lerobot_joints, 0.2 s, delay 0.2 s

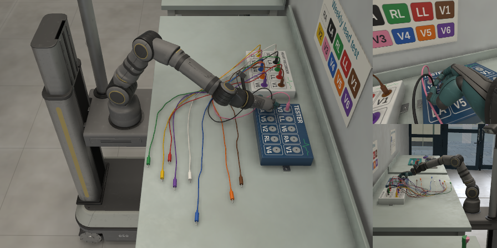R joints 13 23 -18 89 79 41 -27, 620 -129 930, 46 65 -61, 83 -56 3, 0, tips 15 32 89, 16 47 91, 5 36 60. Torso joints 358. Base. Camera 332 -1189 1917, -1 69 -72, 100 1 -1
{"j1.pos": 12.7, "j2.pos": 22.6, "j3.pos": -18.5, "j4.pos": 89.4, "j5.pos": 78.9, "j6.pos": 40.6, "j7.pos": -26.5, "grip.pos": 0, "thumb_x.pos": 15.3, "thumb_y.pos": 31.5, "thumb_z.pos": 89.5, "index_x.pos": 15.5, "index_y.pos": 47.4, "index_z.pos": 90.6, "middle_x.pos": 5.4, "middle_y.pos": 36.3, "middle_z.pos": 60.1, "t1.pos": 358.2, "forward.pos": 0.0, "left.pos": 0.0, "turn_left.pos": 0.0}

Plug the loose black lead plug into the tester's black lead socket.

{"j1.pos": 12.8, "j2.pos": 22.9, "j3.pos": -18.2, "j4.pos": 89.6, "j5.pos": 79.5, "j6.pos": 40.3, "j7.pos": -27.2, "grip.pos": 0, "thumb_x.pos": 16.0, "thumb_y.pos": 40.8, "thumb_z.pos": 85.6, "index_x.pos": 17.1, "index_y.pos": 39.2, "index_z.pos": 87.0, "middle_x.pos": 5.5, "middle_y.pos": 36.3, "middle_z.pos": 58.8, "t1.pos": 358.2, "forward.pos": -0.1, "left.pos": 0.0, "turn_left.pos": 0.0}
